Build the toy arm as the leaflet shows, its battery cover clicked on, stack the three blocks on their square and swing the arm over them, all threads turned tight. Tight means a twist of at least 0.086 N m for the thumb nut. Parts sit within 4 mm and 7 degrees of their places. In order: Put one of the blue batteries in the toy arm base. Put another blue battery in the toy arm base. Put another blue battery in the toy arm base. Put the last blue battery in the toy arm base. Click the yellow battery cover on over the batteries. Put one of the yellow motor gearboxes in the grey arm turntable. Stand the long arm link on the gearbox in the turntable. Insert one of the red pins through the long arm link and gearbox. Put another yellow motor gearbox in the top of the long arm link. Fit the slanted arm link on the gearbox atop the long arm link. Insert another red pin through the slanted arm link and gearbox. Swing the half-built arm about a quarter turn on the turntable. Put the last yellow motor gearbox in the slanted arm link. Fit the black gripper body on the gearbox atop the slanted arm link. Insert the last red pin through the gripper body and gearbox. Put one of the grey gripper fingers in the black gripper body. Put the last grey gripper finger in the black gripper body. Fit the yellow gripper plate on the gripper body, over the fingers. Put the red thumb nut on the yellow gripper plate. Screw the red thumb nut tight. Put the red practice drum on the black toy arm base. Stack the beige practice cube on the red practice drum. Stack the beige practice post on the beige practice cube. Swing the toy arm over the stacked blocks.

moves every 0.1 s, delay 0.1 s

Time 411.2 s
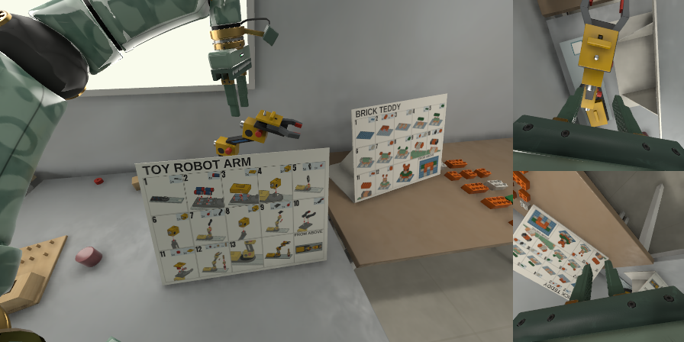C542 R632569286480571568456555429022e632541178 L489544357510599499470502405050e432510315 E518542

L448521503501502506500
L448520503501502506500
L448520503502502506500
L447520502502503506500e467513488
L448520503502503505500
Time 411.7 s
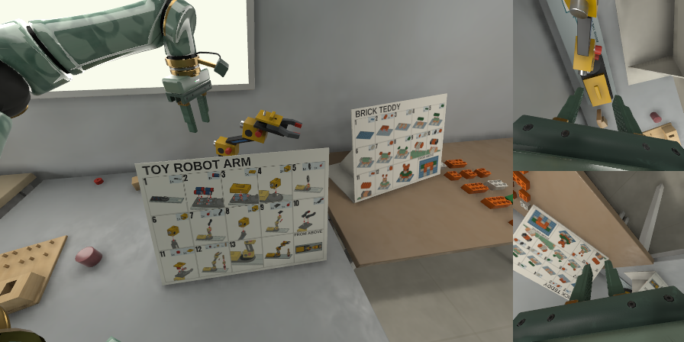C542 R632569286480571568456555429022e632541178 L460556359500600502465502406050e410515310 E518542

L449520504502502505500
L449518503502502506500
L449519502502502506500
L449520503502502506500
L448520503502502506500
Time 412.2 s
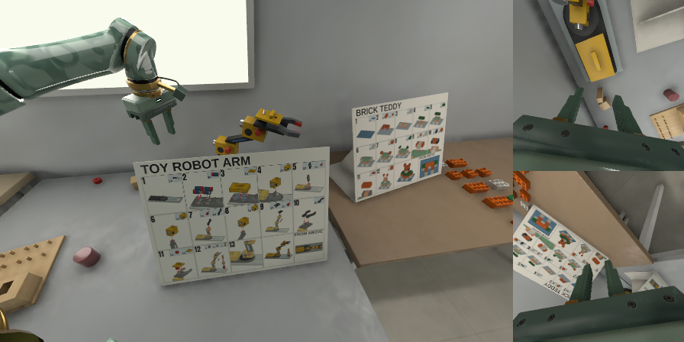C542 R632568286480571568456555429022e632541178 L432566360491599507461502408050e394521301 E518542

L449519503502502505500
L448520503503502505500
L448521503503502506500
L448520503502502506500
L448519503502502506500
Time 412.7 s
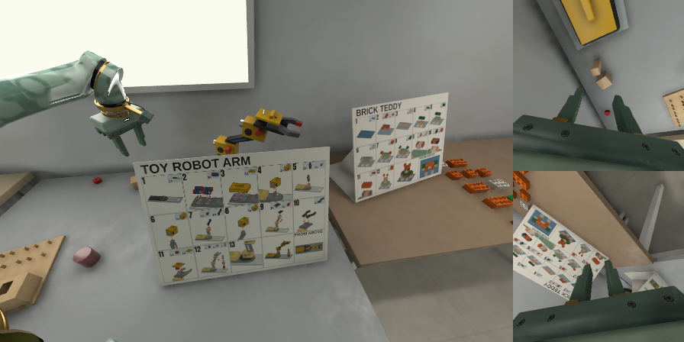C542 R632568286480571568456555429022e632541178 L403578362481598511457502410050e383528291 E518542

L449519503503502505500
L450519503503502505500
L448520504503502506500
L449519504502502506500
L449519503502502505500
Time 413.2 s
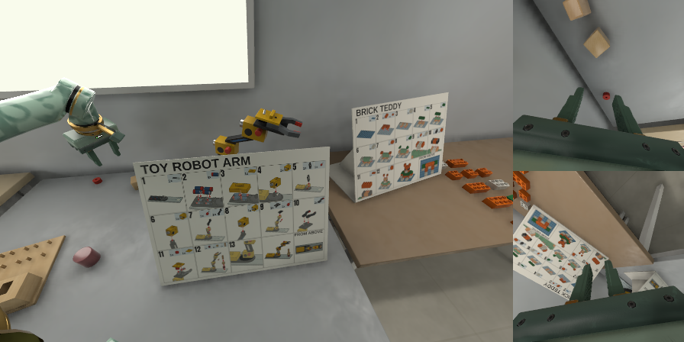C542 R632568286480571568456555429022e632541178 L375589364472595516453501412050e377535284 E518542

L450519503503502505500
L454517504503502505500
L463513503503502504500
L475508502502501503500
L487504501
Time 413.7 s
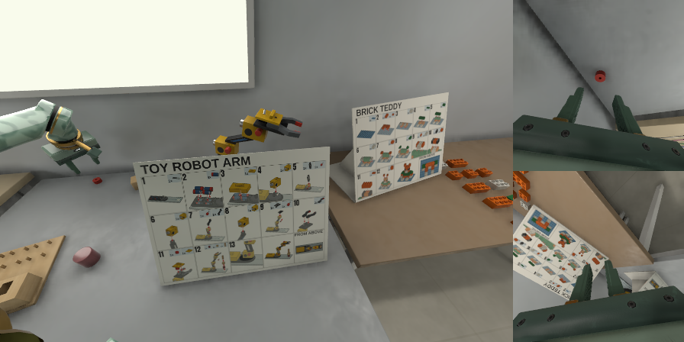C542 R632568286480571568456555429022e632541177 L350599365465592520450500413050e376538282 E518542

L497501501501500501500
hold
hold
L500511501500500500496
L500523502
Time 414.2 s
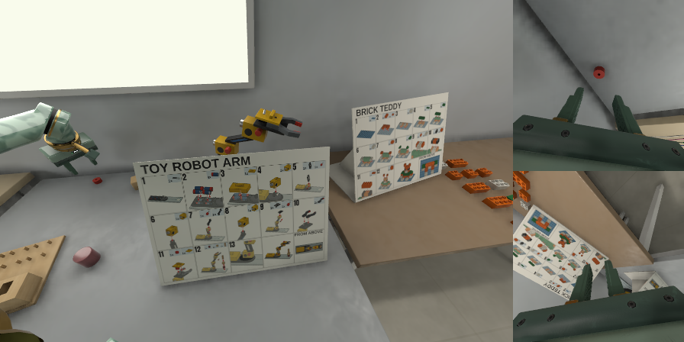C542 R632568286480571568456555429022e632541178 L348600365464591521450500413050e376538283 E518542

L500529502501500500500
L499529501e505503508
L498524501
L497518502
L495515503
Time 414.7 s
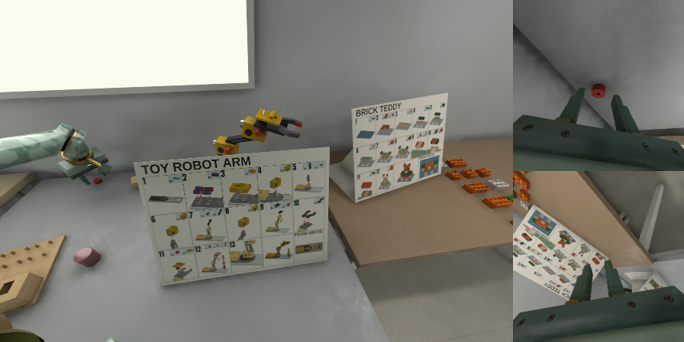C542 R632568286480571568456555429022e632541178 L348615367464591522450501413046e379541287 E518542

L495512503
L497507501
hold
hold
L499499500
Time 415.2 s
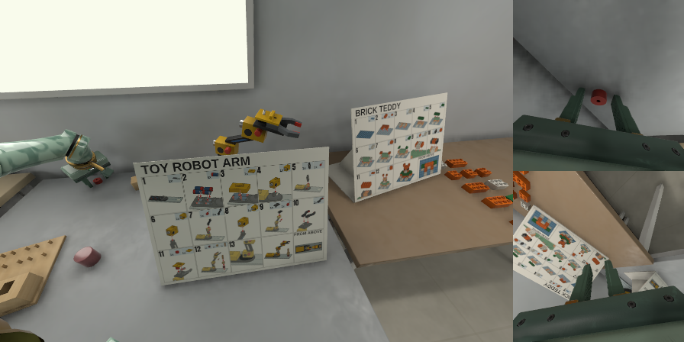C542 R632568286480571568456555429022e632541178 L346619368464591522450501413045e381543290 E518542

L498497501
L499496501
hold
hold
hold
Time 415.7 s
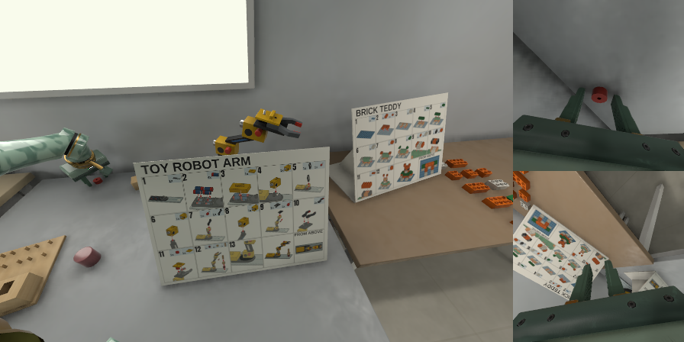C542 R632568286480571568456555429022e632541178 L346618368464591522450501413046e381542290 E518542

L499499499500500500497
hold
L500500500500500500497
L500500500500500500497
L500499500500500500497
L500499499500500500497
